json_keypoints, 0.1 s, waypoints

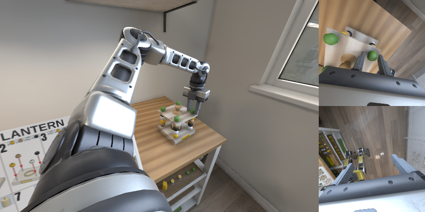R 305 -352 446, 0 0 -100, 0 -100 0, 110. L 471 443 153, 0 0 -100, 31 -95 0, 36. Base. Head 62 30. Camera 83 80 466, 41 77 -50, 88 -47 0
{"right": {"points": [304.8, -351.5, 565.9, 304.8, -286.7, 445.8, 304.7, -416.7, 446.0]}, "left": {"points": [471.0, 442.7, 273.3, 479.7, 416.3, 153.2, 462.3, 469.6, 153.3]}, "base": [0.0, 0.0, 0.000], "head": [1.080, 0.518]}

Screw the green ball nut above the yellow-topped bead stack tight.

{"right": {"points": [304.6, -352.2, 565.9, 304.6, -287.4, 445.9, 304.6, -417.4, 446.0]}, "left": {"points": [471.5, 442.8, 274.1, 492.2, 424.2, 154.1, 450.8, 461.9, 154.2]}, "base": [-0.7, 0.0, 0.000], "head": [1.078, 0.519]}
